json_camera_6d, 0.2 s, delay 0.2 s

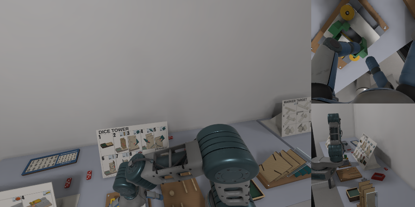R -90 447 516, 0 82 57, 19 56 -80, 22, tips 0 -21 157, 117 0 144, 0 21 158, -116 0 145. Base. Camera 778, 0 -81 -58
{"arm": {"position": [-0.090, 0.447, 0.516], "rotation": [0.982, -0.108, 0.157, 0.191, 0.563, -0.804], "gripper": 0.022, "thumb": [0.000, -0.021, 0.157], "index": [0.117, 0.000, 0.144], "middle": [0.000, 0.021, 0.158], "ring": [-0.116, 0.000, 0.145]}, "base": [0.000, 0.000, 0.000]}

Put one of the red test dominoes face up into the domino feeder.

{"arm": {"position": [-0.080, 0.416, 0.522], "rotation": [0.982, -0.114, 0.153, 0.191, 0.562, -0.805], "gripper": 0.023, "thumb": [0.000, -0.021, 0.158], "index": [0.124, 0.000, 0.139], "middle": [0.000, 0.020, 0.157], "ring": [-0.124, 0.000, 0.139]}, "base": [0.000, 0.000, 0.000]}
